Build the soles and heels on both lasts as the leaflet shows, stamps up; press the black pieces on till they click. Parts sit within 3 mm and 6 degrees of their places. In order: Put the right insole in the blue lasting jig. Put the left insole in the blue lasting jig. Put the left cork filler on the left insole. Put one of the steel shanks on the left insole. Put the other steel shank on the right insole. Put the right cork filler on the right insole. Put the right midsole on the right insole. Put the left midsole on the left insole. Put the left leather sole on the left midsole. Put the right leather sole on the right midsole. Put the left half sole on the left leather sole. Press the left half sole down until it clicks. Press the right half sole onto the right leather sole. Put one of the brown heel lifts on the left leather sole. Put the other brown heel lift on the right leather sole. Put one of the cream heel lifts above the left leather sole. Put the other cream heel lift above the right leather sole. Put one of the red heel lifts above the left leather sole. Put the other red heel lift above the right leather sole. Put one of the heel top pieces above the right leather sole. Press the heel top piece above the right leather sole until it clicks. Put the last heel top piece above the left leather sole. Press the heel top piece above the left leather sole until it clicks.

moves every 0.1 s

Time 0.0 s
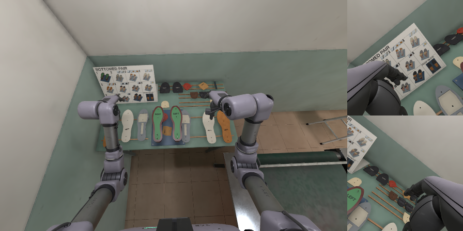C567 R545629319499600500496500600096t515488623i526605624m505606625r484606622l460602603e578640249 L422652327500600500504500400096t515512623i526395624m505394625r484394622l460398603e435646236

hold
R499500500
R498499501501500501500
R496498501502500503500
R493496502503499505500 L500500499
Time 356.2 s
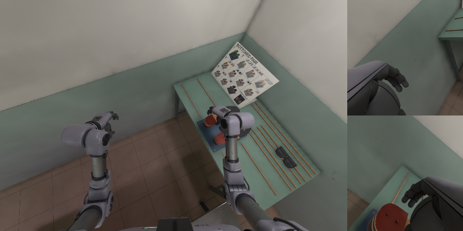C567 R563669320500600502458498591063t515508624i524586625m505586625r489540566l473538560e569651223 L420648301500600500504500400063t515493624i524414625m505414625r489460566l473462559e422649213

hold
hold
B499497496
B496490484
B492481467
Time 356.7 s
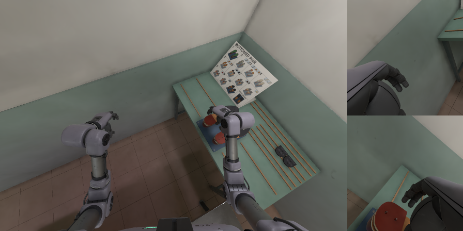C567 R562669320500600502458498591063t515508624i524586625m505586625r489540566l473538560e570651223 L420648301500600500504500400063t515493624i524414625m505414625r489460566l473462559e423649213

B487471451
B483464439
B481460433
B480458429
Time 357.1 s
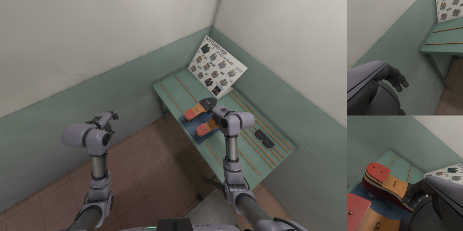C567 R563669320500600502458498591063t515508624i524586625m505586625r489540566l473538560e569651223 L420648301500600500504500400063t515493624i524414625m505414625r489460566l473462559e422649213

B481460432
B482464438
B486470449
B490479464
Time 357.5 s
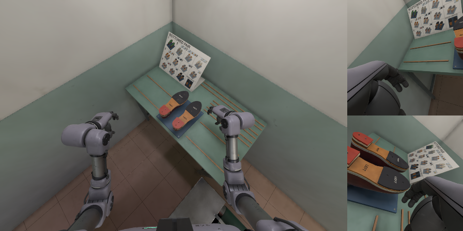C567 R563669320500600502458498591063t515508624i524586625m505586625r489540566l473538560e569651224 L420648301500600500504500400063t515493624i524414625m505414625r489460566l473462559e422649213

B495490482
hold
hold
hold
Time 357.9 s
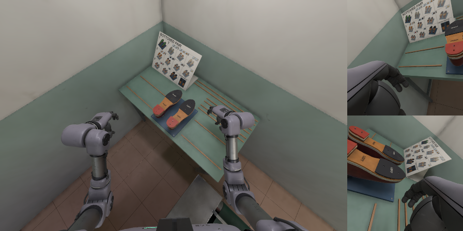C567 R563669320500600502458498591063t515508624i524586625m505586625r489540566l473538560e569651224 L420648301500600500504500400063t515493624i524414625m505414625r489460566l473462559e422649213

hold
hold
hold
R510505502500506500500
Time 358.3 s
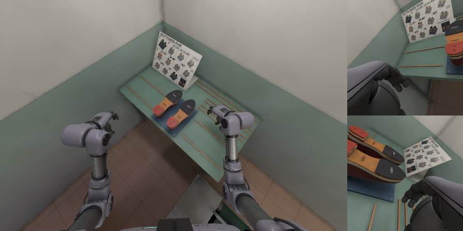C567 R563669320500600502458498591063t515508624i524586625m505586625r489540566l473538560e569651224 L420648301500600500504500400063t515493624i524414625m505414625r489460566l473462559e422649213

R522512503500512500500t500496500i500504500m500504500
R535520505500520500500t500492500i501507500m500508500
R543525506499525500500t500493500i501507500m500507500
R548527508499528501500
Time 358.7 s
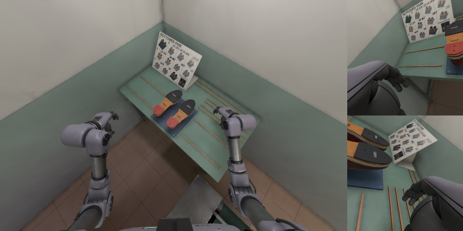C567 R576677322500600501483499599076t515502624i525592625m505592625r489540566l473538560e576650221 L420648301500600500504500400063t515493624i524414625m505414625r489460566l473462559e422649213

R551528508500530500500
R553529508500531499500
R552529507500530499500
R552529508500530500500
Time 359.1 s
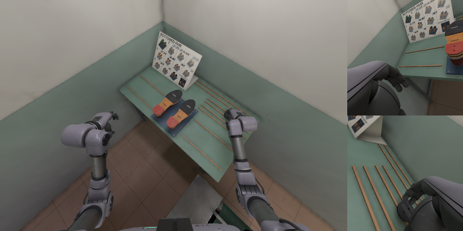C567 R594687325499600500520500598078t515500624i525593625m505593625r489540566l473538560e583648221 L420648301500600500504500400063t515493624i524414625m505414625r489460566l473462559e422649213

R552528508500530499500
R546525508500527499500
R537521507500522499500
R528516505500517499500
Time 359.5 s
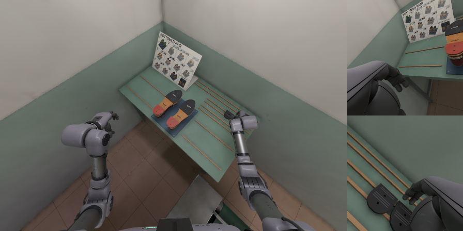C567 R616699329499600500559501580078t515500624i525593625m505593625r489540566l473538560e585645229 L420648301500600500504500400063t515493624i524414625m505414625r489460566l473462559e422649212

R519511503500512499500
R509506501
R502502500500502500500
R500500500
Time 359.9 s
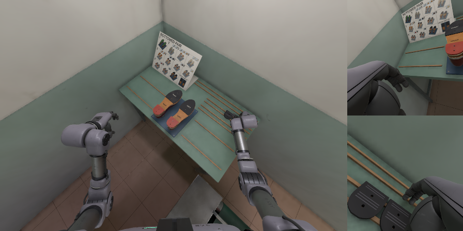C567 R621702329499600500568501574078t515500624i525593625m505593625r489540566l473538560e585645232 L420648301500600500504500400063t515493624i524414625m505414625r489460566l473462559e422649213

hold
hold
hold
R499507501
R499514502500500499500
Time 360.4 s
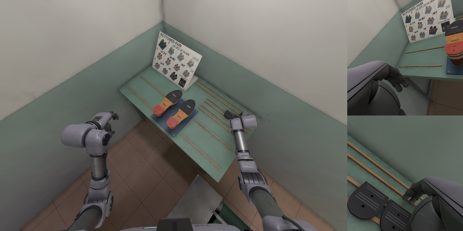C567 R621703329499600500568500573078t515500624i525593625m505593625r489540566l473538560e585645232 L420648301500600500504500400063t515493624i524414625m505414625r489460566l473462559e422649213

R498517501
R499513500
R500507500
hold
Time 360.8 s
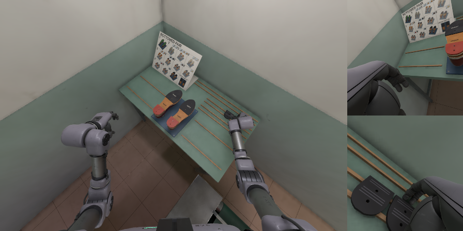C567 R621708330500600500568500573078t515500624i525593625m505593625r489540566l473538560e583645234 L420648301500600500504500400063t515493624i524414625m505414625r489460566l473462559e422649213

hold
R500500500
Rt500502500i500498500m500498500
Rt500505500i500495500m500495500
Rt500505500m500495500
Rt500505500i500495500m500495500
